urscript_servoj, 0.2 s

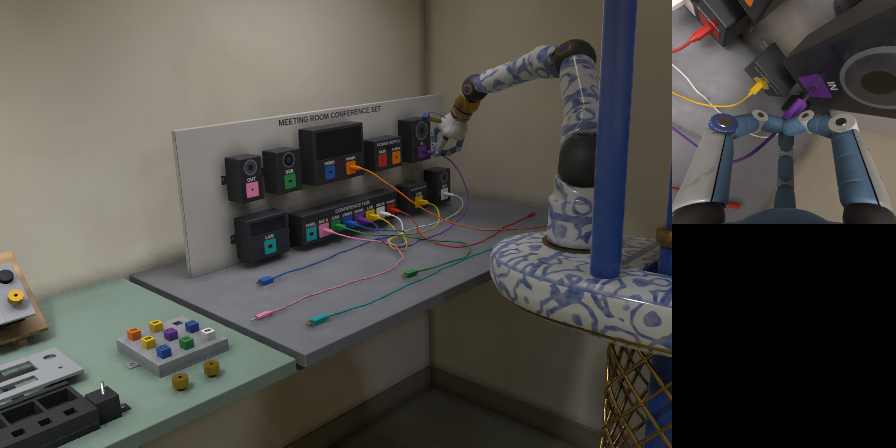R joints 63 51 56 78 -46 36 65, 677 -304 197, 60 -8 -80, 27 -92 29, 0, tips 0 -9 133, 6 3 130, -7 7 134. Torso joints 513. Base. Camera -556 1262 526, 71 -65 -26, -69 -73 -5
servoj([1.0983, 0.8977, 0.9788, 1.3561, -0.7947, 0.6261, 1.1380])
rq_move(254)
set_thumb([0.000, -0.009, 0.133])
set_index([0.006, 0.003, 0.130])
set_middle([-0.007, 0.007, 0.134])
set_torso([0.513])
set_base([0.000, 0.000, 0.0000])

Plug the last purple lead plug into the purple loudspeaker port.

servoj([1.0902, 0.9015, 0.9769, 1.3446, -0.7944, 0.6314, 1.1369])
rq_move(255)
set_thumb([0.000, 0.002, 0.125])
set_index([-0.004, -0.002, 0.123])
set_middle([0.007, -0.004, 0.121])
set_base([0.000, 0.000, -0.0001])
